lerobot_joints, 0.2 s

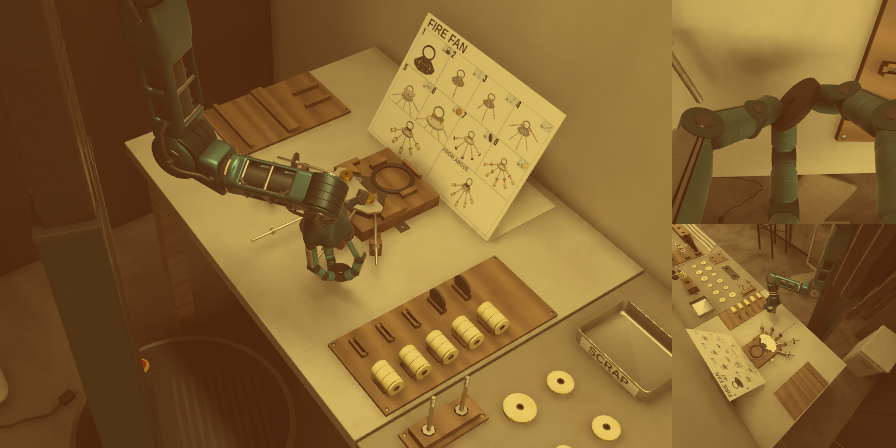R joints 40 -3 99 31 -110 57, 322 -141 75, 11 -13 -99, -6 -99 12, 15, tips 0 -11 153, 24 14 152, -7 4 152. Torso joints 809. Base. Camera 13 -1200 1324, 20 67 -71, 96 -27 1
{"j1.pos": 40.3, "j2.pos": -3.1, "j3.pos": 98.7, "j4.pos": 31.2, "j5.pos": -109.8, "j6.pos": 57.3, "grip.pos": 10, "thumb_x.pos": 0.0, "thumb_y.pos": -10.7, "thumb_z.pos": 153.0, "index_x.pos": 24.0, "index_y.pos": 13.9, "index_z.pos": 152.2, "middle_x.pos": -7.3, "middle_y.pos": 4.2, "middle_z.pos": 152.0, "t1.pos": 809.4, "forward.pos": 0.0, "left.pos": 0.0, "turn_left.pos": 0.0}

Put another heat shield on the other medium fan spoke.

{"j1.pos": 42.3, "j2.pos": -9.7, "j3.pos": 103.6, "j4.pos": 37.2, "j5.pos": -104.3, "j6.pos": 73.2, "grip.pos": 0, "thumb_x.pos": 0.0, "thumb_y.pos": 0.0, "thumb_z.pos": 147.8, "index_x.pos": 23.7, "index_y.pos": 13.7, "index_z.pos": 152.0, "middle_x.pos": -0.6, "middle_y.pos": 0.1, "middle_z.pos": 148.0, "t1.pos": 809.4, "forward.pos": -0.2, "left.pos": 0.0, "turn_left.pos": 0.0}
